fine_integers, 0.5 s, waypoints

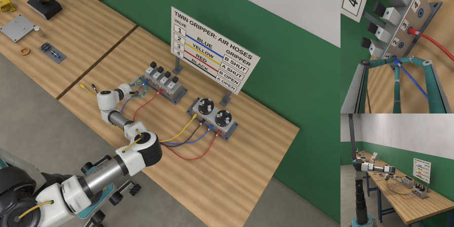R 687 58 930, 81 6 -59, -59 -5 -81, 22, tips 0 -17 199, 16 9 199, -15 8 199. Camera 319 -464 1998, 29 25 -92, 67 -74 1
68706,5792,93010,-17098,15794,-8075,2222,0,-1711,19889,1570,868,19902,-1543,821,19894

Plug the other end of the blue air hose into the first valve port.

67693,5779,92754,-16961,15786,-8176,2332,0,-1865,19970,1537,840,19897,-1626,976,19964
